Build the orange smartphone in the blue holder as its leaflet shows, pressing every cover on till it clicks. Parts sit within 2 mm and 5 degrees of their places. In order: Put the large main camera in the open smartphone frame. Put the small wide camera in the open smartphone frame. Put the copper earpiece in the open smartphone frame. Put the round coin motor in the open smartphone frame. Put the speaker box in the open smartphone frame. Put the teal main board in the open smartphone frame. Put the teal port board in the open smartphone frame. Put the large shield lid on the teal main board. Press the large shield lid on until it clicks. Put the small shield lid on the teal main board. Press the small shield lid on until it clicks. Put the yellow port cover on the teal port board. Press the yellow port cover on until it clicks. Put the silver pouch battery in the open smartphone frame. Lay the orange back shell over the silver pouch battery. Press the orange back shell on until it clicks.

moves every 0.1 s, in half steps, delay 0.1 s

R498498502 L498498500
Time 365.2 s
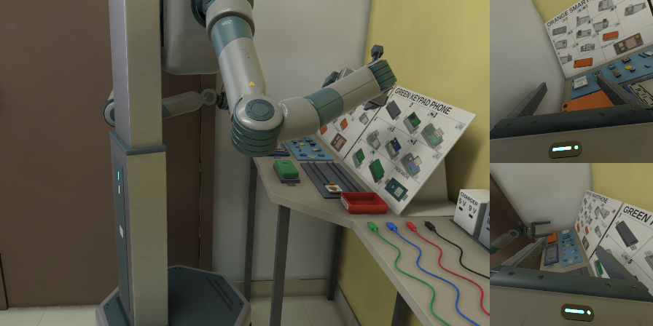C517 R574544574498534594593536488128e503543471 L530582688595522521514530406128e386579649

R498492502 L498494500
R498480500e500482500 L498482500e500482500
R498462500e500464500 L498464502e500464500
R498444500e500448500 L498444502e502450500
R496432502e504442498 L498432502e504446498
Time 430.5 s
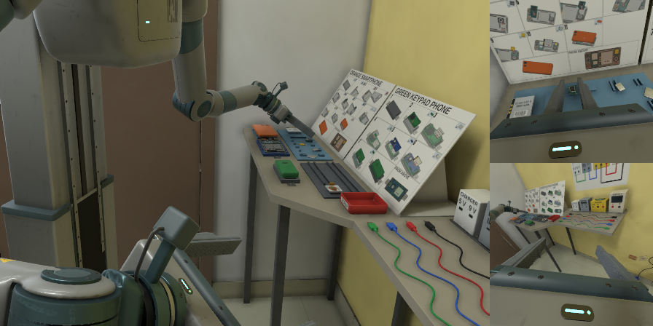C517 R504565366561534571561536430128e384538350 L567596657583556507508500400031e460554586

hold
hold
L498498498
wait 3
L496506500500498500500
L494514501
L494518501
L496514500
L498510500
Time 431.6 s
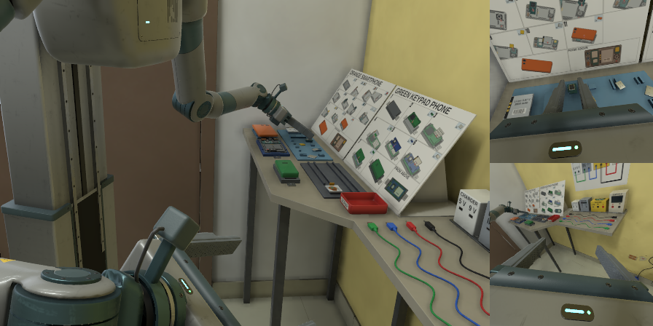C517 R504565366561534571561536430128e384538350 L567598657582556508509500400031e460554585

hold
hold
hold
L498498500500498500491
hold
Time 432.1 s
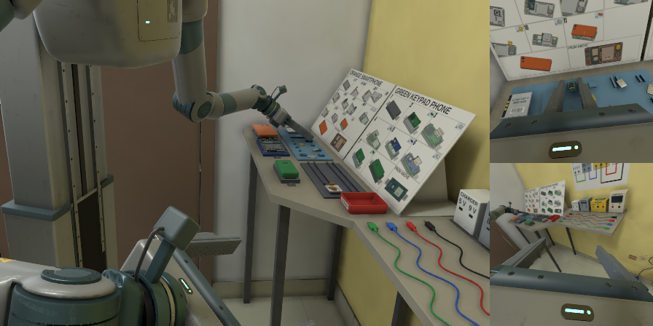C517 R504565366561534571561536430128e384538350 L567599657582556508509500400031e460554585

L498498500500500500497
hold
hold
L500498500500500500496
L500498500500500500508
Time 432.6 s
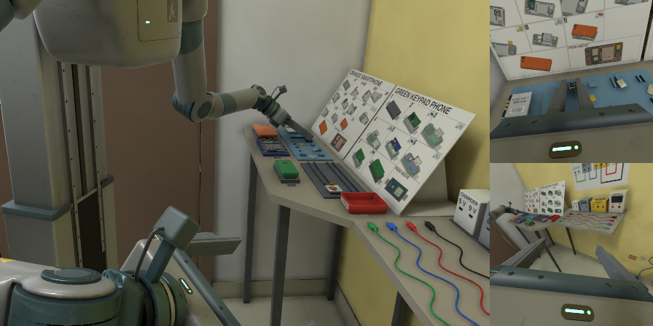C517 R504565366561534571561536430128e384538350 L567599657582556508510500400023e460554585

hold
hold
L498498500
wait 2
L498480500
L496464497
L484448482
L469446464
L450460438500500498500
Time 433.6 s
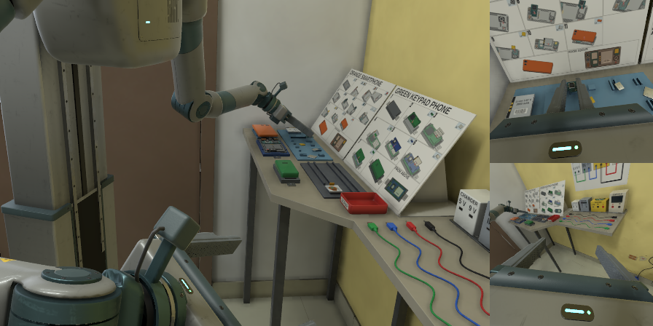C517 R504565366561535571561536430128e384538350 L567596657582556508510500400023e459554585

L433476418
L424490405
L419496399
L419498397
L419500399
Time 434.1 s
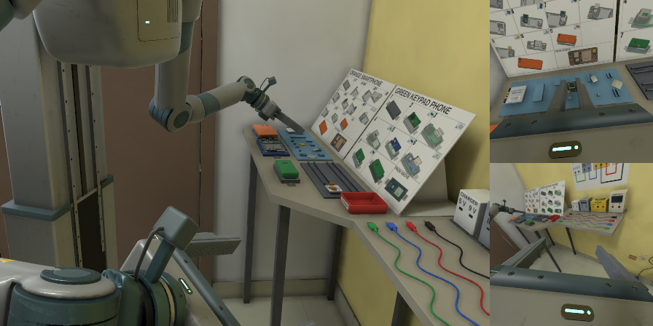C517 R503565366561534571561536430128e384538350 L553590641582556509510500401023e443560572

L419502401
L426506407
L445520430
L466536458
L486538482
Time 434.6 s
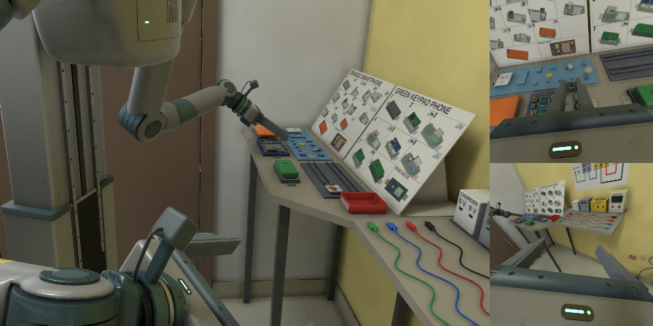C517 R503565366561534571561536430128e384538350 L538591622582556509510500401023e427562553

L495534495
hold
hold
hold
hold
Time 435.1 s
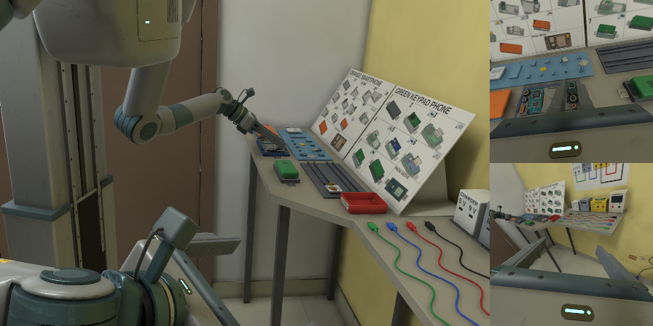C517 R503565366561534571561536430128e384538350 L536596619583556508510500400023e425563550

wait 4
L500500502
hold
hold
L500500502
hold
L500500502
hold
hold
L500506502500500502500
L498512502
L498514502
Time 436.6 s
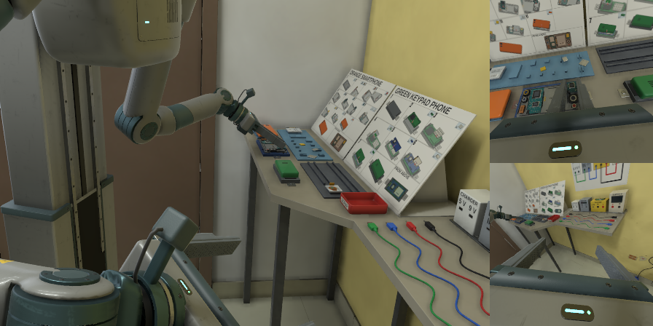C517 R503565366561534571561536430128e384538350 L536597620582556508510500400023e426563550

L498512502
L500508500
L500504500500500500510
L500504500500500500504
hold
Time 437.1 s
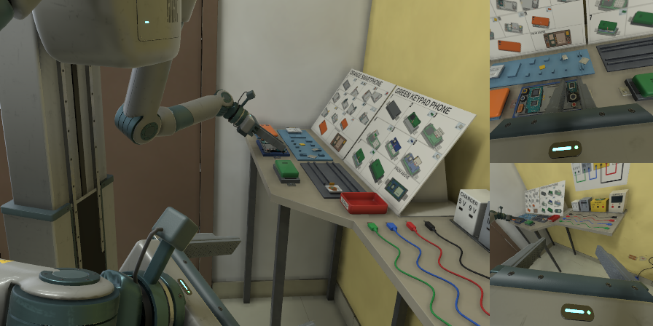C517 R503565366561534571561536430128e384538350 L536599620582556508510500400033e426563550

hold
hold
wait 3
L498482502
L502466500500502502506
L516456496500512502500
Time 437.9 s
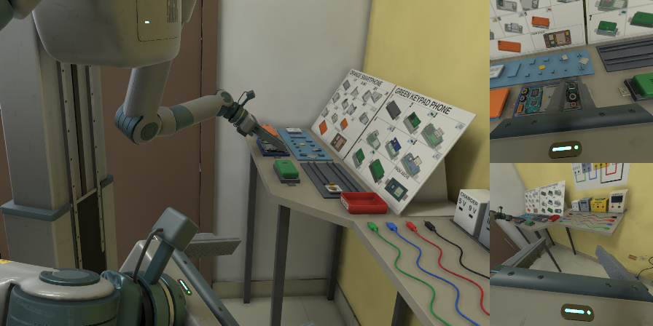C517 R503565366561534571561536430128e384538350 L536598620582556508510500400027e426563550

L531462490500522502500
L546476484500534502500
L558488479500542502500
L563496476500546502500
L563498476500548502500
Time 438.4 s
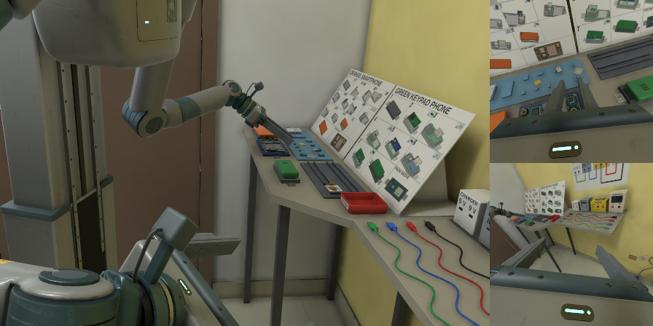C517 R503565366561534571561536430128e384538350 L544592617581558493490501400033e428561561

L563500476500548502500
L563498476500548502500
L562498476500548502500
L558500477500544502500
L544514482500534502500
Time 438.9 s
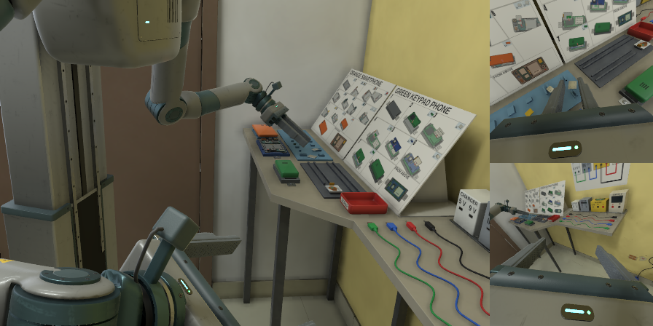C517 R503565366561534571561536430128e384538350 L556592612575558468461501408033e441556579

L529526488500524502500
L513530494
L504526498
hold
L498508500
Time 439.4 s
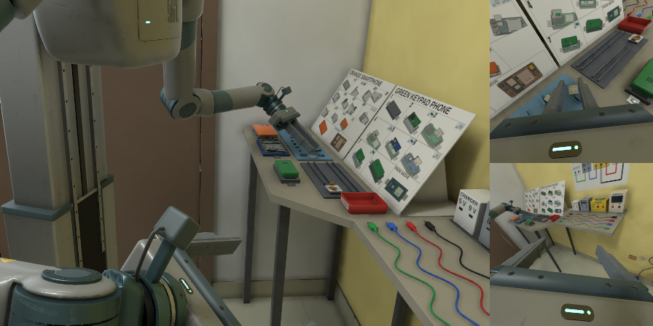C517 R504565366561534571561536430128e384538350 L562597609568559456446500416033e450553586

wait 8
L498498498
hold
hold
L498498500
hold
hold
L498506500498500498500
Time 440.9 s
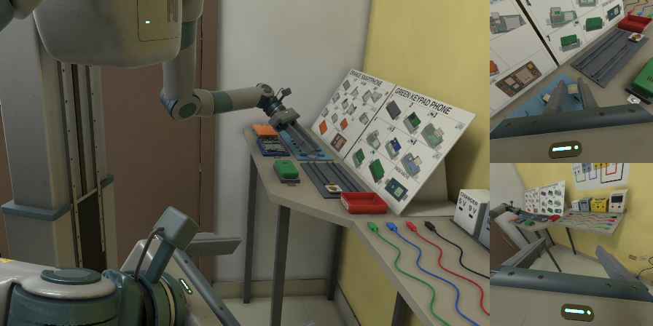C517 R503565366561534571561536430128e384538350 L562598609568559456446500416033e450553586

L496514500
L496518500
L498516500
hold
hold
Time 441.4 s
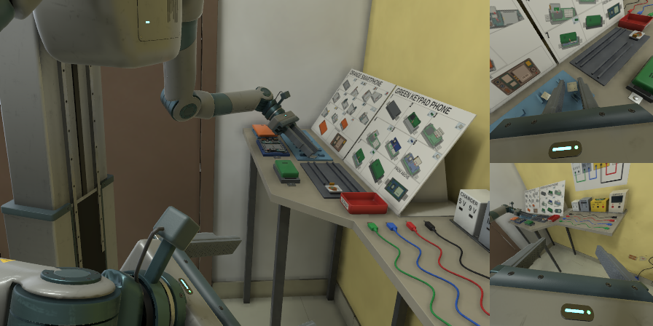C517 R503565366561534571561536430128e384538350 L562600609568558456446500416033e451554585

hold
L498500500500500500491
hold
L498500500500500500497
hold
L498498500
L498498500500500500508
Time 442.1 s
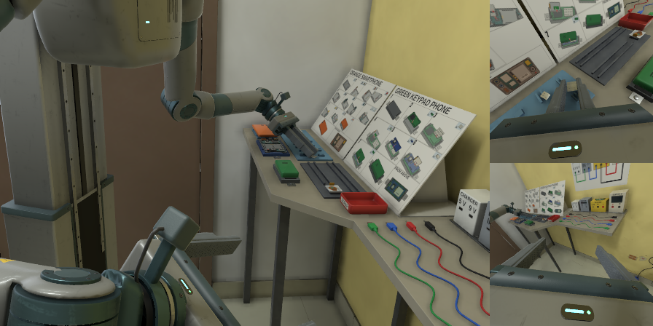C517 R504565366561534571561536430128e384538350 L562601609568558456446500416025e451554585

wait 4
L498480500
L496460502500498500500
L488442514500492500500
L473440530500484500500
L454454552500472498500
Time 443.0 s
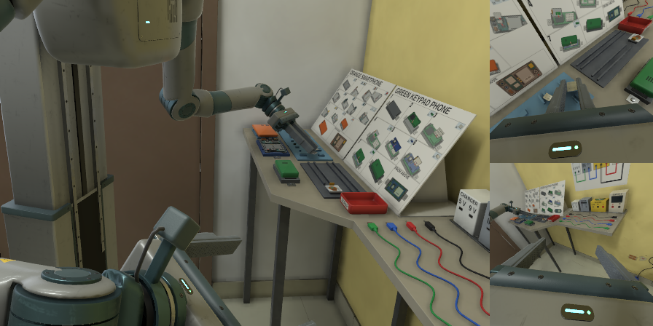C517 R504565366561534571561536430128e384538350 L561596610568559457447500415025e449553586

L438474570500460498500
L428488582500454498500
L424496588500452500500
L423498590500450500500
L423498590500450500500
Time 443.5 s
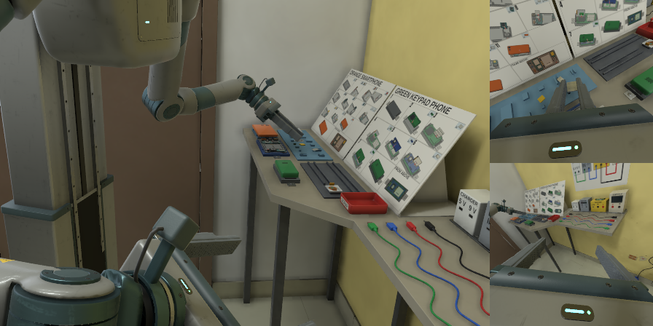C517 R503565366561534571561536430128e384538350 L550590623577559476470500405025e437554581

L422500588500450500500
L428502586500452500500
L442514568500462500500
L459528545502474500500
L479532525502486500500
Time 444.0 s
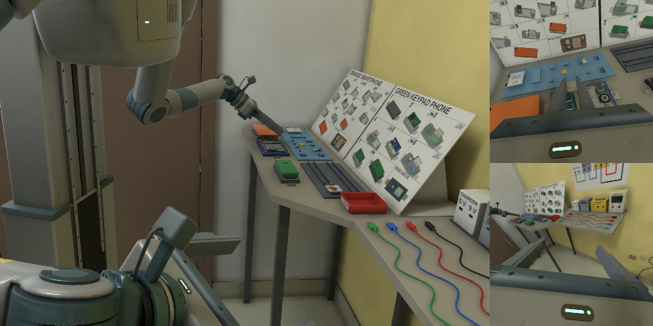C517 R503565366561534571561536430128e384538350 L535591641581559502503499400025e428555573

L491530511
hold
hold
hold
L498502500
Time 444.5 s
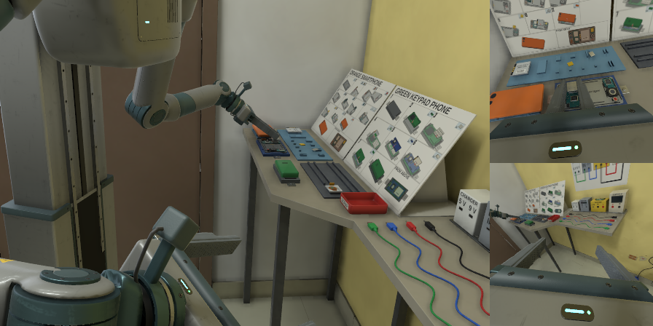C517 R503565366561534571561536430128e384538350 L533596644581558508510500400025e428557571

hold
L500500500
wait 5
L500500502
hold
hold
hold
hold
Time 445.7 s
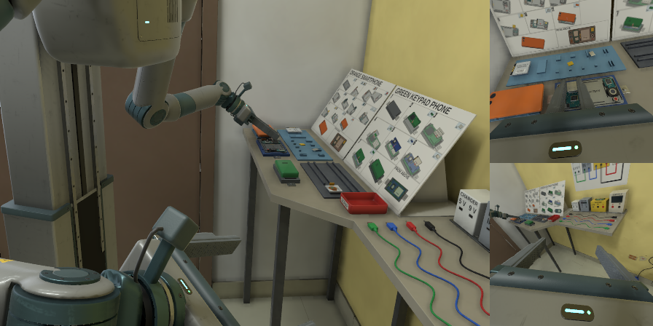C517 R503565366561534571561536430128e384538350 L533596644581558508509500400025e428557571

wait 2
L500504500
L500510498
L500512498
L500512500
hold
L500502500500500500510
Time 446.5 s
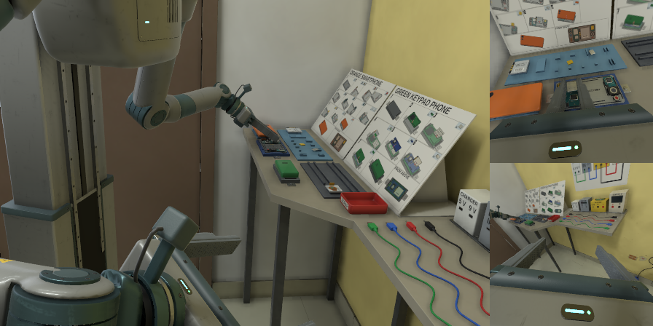C517 R503565366561534571561536430128e384538350 L533598644581558508509500400025e429557570

L500500500500500502504
hold
hold
hold
hold
L500490500
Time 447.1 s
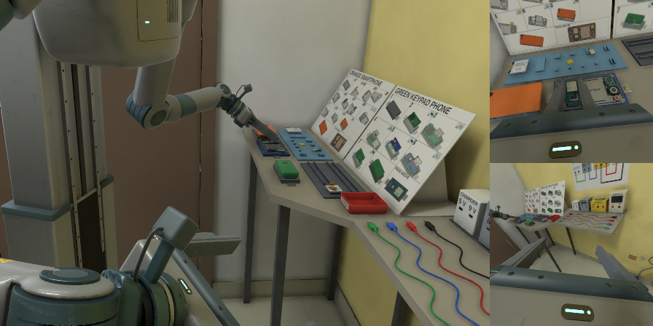C517 R503565366561534571561536430128e384538350 L533598644580559508510500400029e429557570

L500484500
hold
L502494502
hold
hold
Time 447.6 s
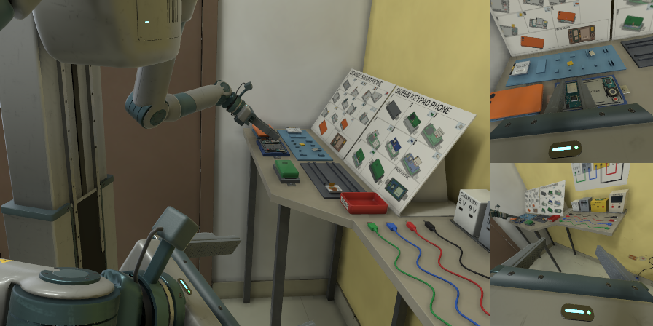C517 R503565366561534571561536430128e384538350 L533597644580559508509500400029e428557571

hold
L500500500500500498471
hold
hold
hold
L500502500
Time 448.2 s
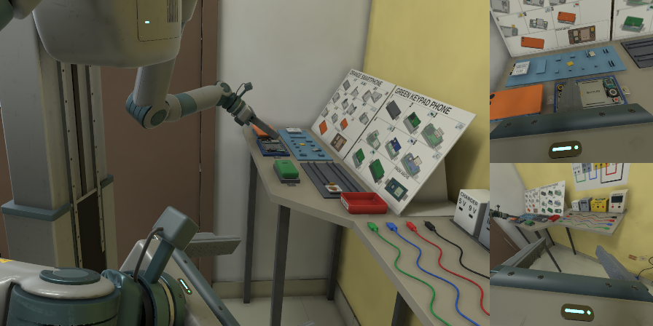C517 R503565366561534571561536430128e384538350 L533597644581559508509500400000e429557571

L500508500
L500512500
hold
hold
hold
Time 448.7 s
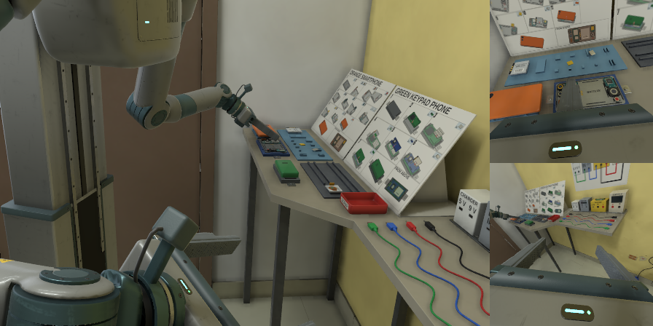C517 R503565366561534571561536430128e384538350 L533598644581558508510500400000e429557570

L500510500
L500518500
L498524500
L498530500
L498530500
hold
